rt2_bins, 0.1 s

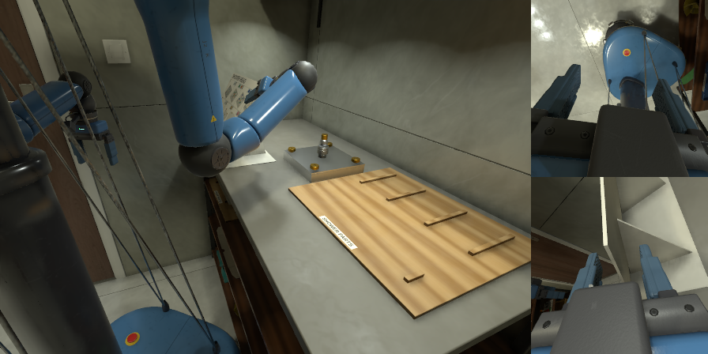R 493 -180 209, 51 75 -43, 55 -66 -50, 50. L 242 260 46, 0 0 -100, 25 -97 0, 94. Base. Camera -293 -485 377, 84 29 -46, 33 -94 1

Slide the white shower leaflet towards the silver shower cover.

0 128 128 128 128 128 128 228 128 128 128 128 128 128 0 128 128 128
